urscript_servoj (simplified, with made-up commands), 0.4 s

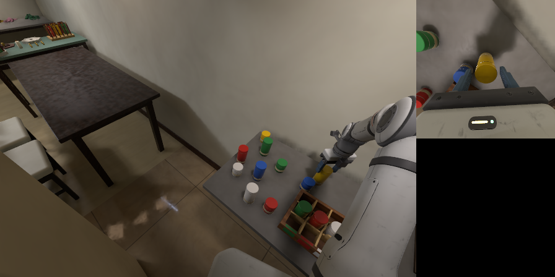R joints 10 45 90 1 45 -37, 650 -102 104, 0 1 -100, 45 -89 -1, 65. Torso joints 539. Base. Camera -3 184 773, 64 30 -71, 42 -91 0
servoj([0.1750, 0.7917, 1.5687, 0.0111, 0.7803, -0.6508])
rq_move(105)
set_torso([0.539])
set_base([0.000, 0.000, 0.0000])

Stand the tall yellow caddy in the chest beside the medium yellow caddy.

servoj([0.1727, 0.8379, 1.5744, 0.0012, 0.7239, -0.6417])
rq_move(126)
set_base([0.000, 0.000, -0.0001])
